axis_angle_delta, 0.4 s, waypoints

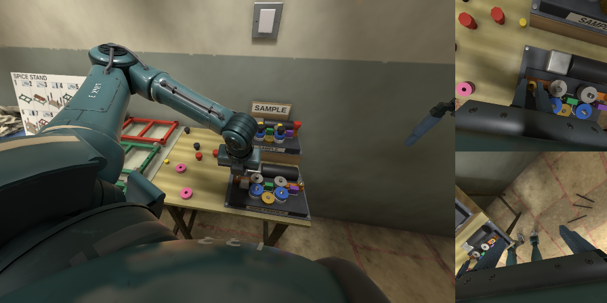R 546 -194 263, 0 0 -100, 0 -100 0, 110. L 371 201 89, 24 12 -96, 44 -90 0, 18. Base. Camera 96 48 479, 59 42 -69, 58 -81 0

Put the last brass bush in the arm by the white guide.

right position: 0.1 -0.1 0.0; rotation: 0.21 0.97 -0.08 0.1
left position: 0.0 0.0 -2.2; rotation: -0.06 0.00 -1.00 0.6; gripper: 1.5
base: 0.0 0.0 0.0
